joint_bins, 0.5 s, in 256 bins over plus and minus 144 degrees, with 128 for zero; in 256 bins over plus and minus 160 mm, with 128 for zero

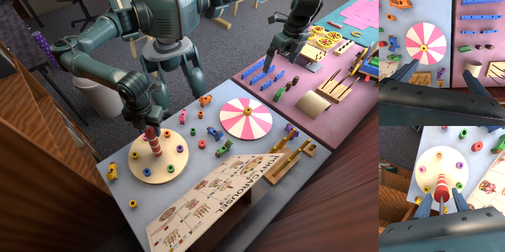R joints 100 44 -93 77 -84 96 -108, 543 -285 201, 0 0 -100, 62 78 0, 49. L joints 115 40 -103 80 108 -97 39, 522 240 276, 0 0 -100, 0 100 0, 110. Torso joints 323. Base. Camera 926 -291 750, -52 21 -83, 41 91 -3

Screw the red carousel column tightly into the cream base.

128 128 129 128 128 128 83 21 128 128 128 128 128 128 128 255 128 128 128 128
